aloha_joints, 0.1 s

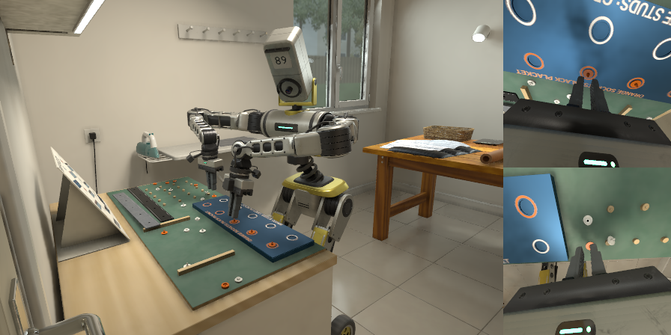R joints 101 60 -108 130 -91 80 -112, 333 -214 858, 0 0 -100, 2 -100 0, 14. L joints 93 28 -100 106 77 -76 71, 455 65 856, 24 -4 -97, 16 99 0, 14. Torso joints 339. Base. Camera 1041 791 1245, -66 -71 -25, -72 69 -4
[1.616, 0.494, -1.739, 1.842, 1.336, -1.331, 1.233, 0.12, 1.766, 1.052, -1.893, 2.268, -1.595, 1.394, -1.955, 0.12, 0.339, 0.000, 0.000, 0.000]

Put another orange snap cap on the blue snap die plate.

[1.682, 0.517, -1.684, 1.841, 1.442, -1.399, 1.174, 0.12, 1.756, 1.050, -1.898, 2.267, -1.608, 1.386, -1.952, 0.12, 0.340, 0.000, 0.000, 0.000]
